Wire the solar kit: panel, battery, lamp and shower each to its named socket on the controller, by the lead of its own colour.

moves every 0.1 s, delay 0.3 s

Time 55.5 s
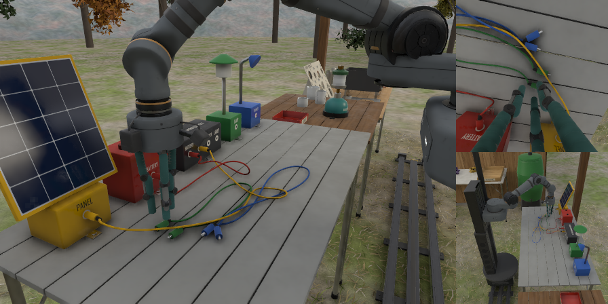C521 R470591395500600500544500410030e515480397

R500504499500500500493
R501502498500502500500
R501502496500505500500
R501502496
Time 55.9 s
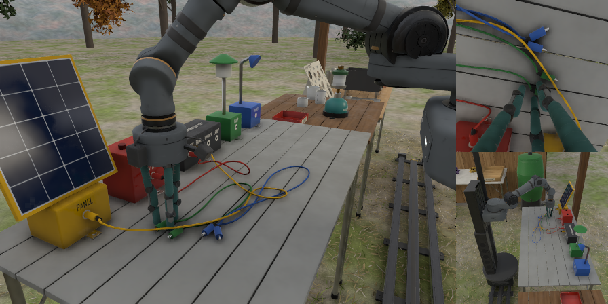C521 R470596395500600500543500410028e514483398

hold
hold
R500502498500500500490
R500502498500500500490
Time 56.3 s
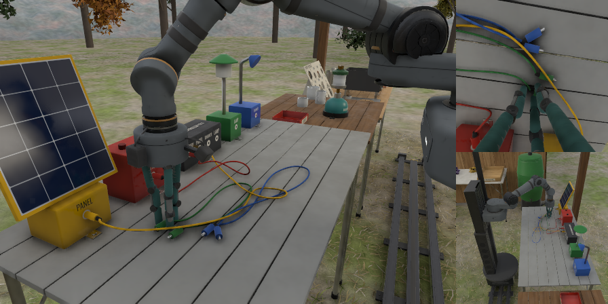C521 R471596394500600500539500408023e514483397

R500502498500500500477
R499501499
hold
hold
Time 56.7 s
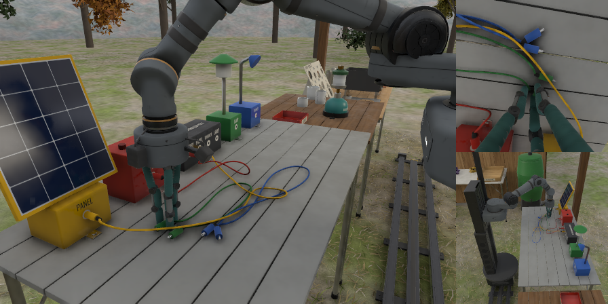C521 R471597394500600500539500408017e514483397

hold
hold
hold
hold
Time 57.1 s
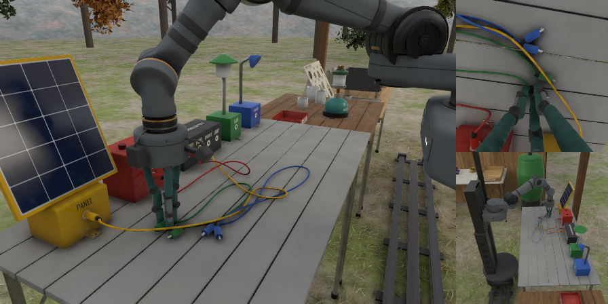C521 R471597394500600500539500408016e514483397

R500487501
R501473503500501500500
R507467513501506500500
R514469526501512501500
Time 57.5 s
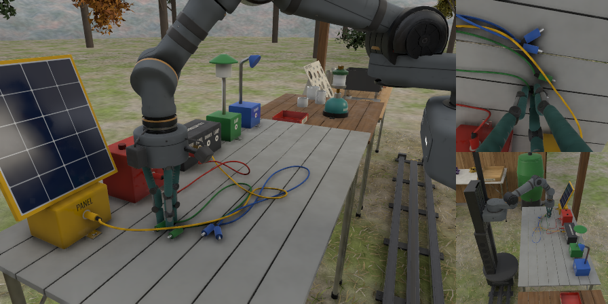C521 R471595394500600500539500408015e515482397

R520481541502518501500
R526494551503522502500
R528500555503524502500e521491533
R528500554503524502500
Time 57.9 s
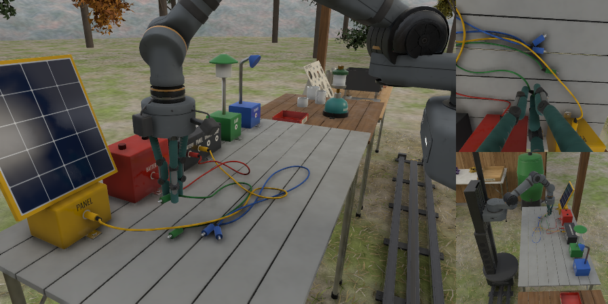C521 R476582405498600502523503403015e522470404

R529500555504524501500
R528500555505524501500
R528500554505523500500
R528500554504523500500
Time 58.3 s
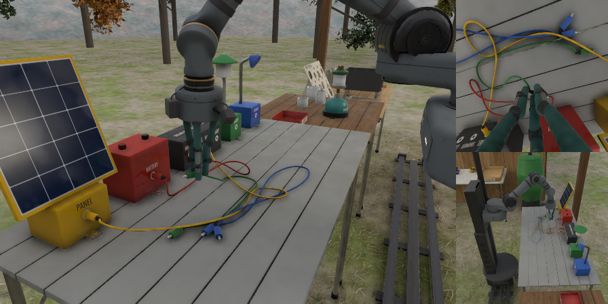C521 R489582429496600508486507401015e531466418

R529499556504524500500
R529500555505524500500
R529500554505524499500
R528500554505524499500
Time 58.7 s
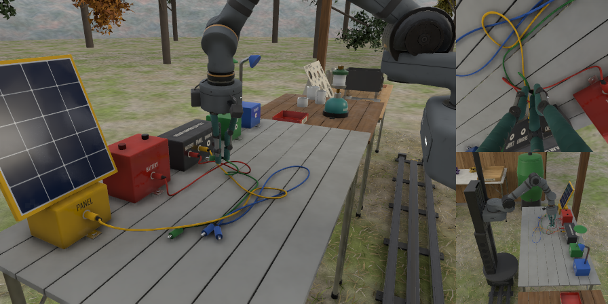C521 R501582454500599515452513413015e538465431

R523501553505522499500
R517502550504520499500
R504504539503514499500
R493505526502507499500
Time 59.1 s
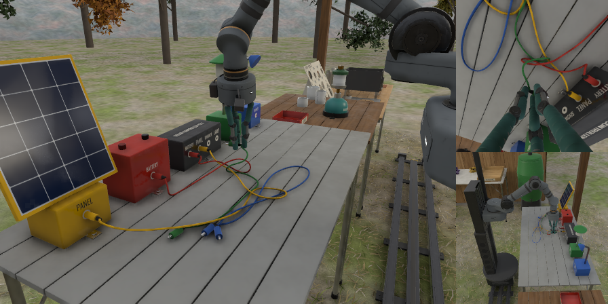C521 R514583480508598520422519440015e542468443

R491503512502503499500
hold
hold
hold
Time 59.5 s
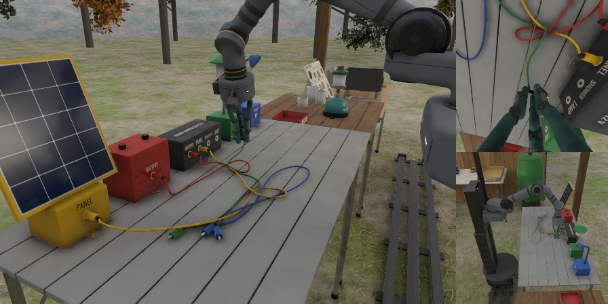C521 R512584490512597521416521450015e541474450

hold
hold
hold
R500500500
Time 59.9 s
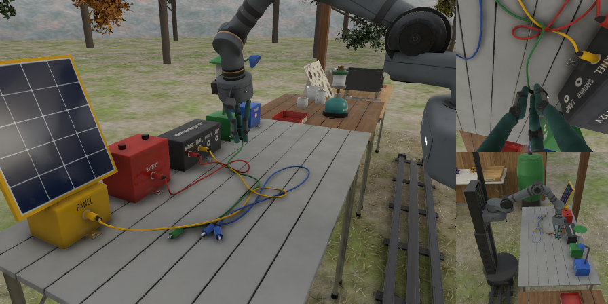C521 R512584490512597521416521449015e541474449

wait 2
R491504506500499500500
R483508511
R482508511
R485505509
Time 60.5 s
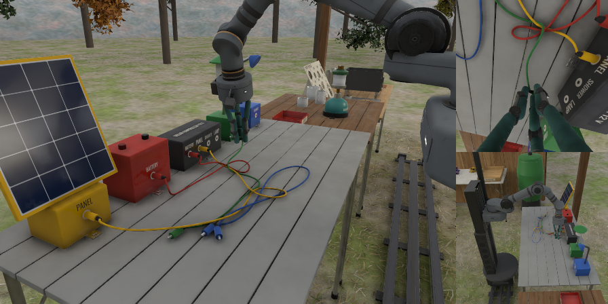C521 R512584490512597521417521449015e540476450

R488501507
R490500506
R490500505
R491500504
